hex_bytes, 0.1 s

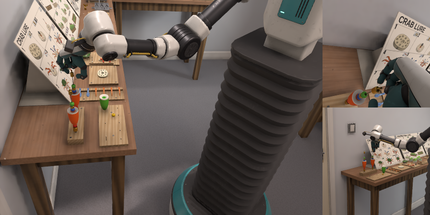R -243 508 765, 0 100 0, -89 0 46, 19, tips 17 24 107, 17 70 107, 6 44 68, -10 42 59, -22 40 54. Base. Camera 691, 6 62 78, 100 -10 0

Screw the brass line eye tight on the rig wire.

800800800800800800CF68008008008008008008007F68178017FB8218077FA816800800800
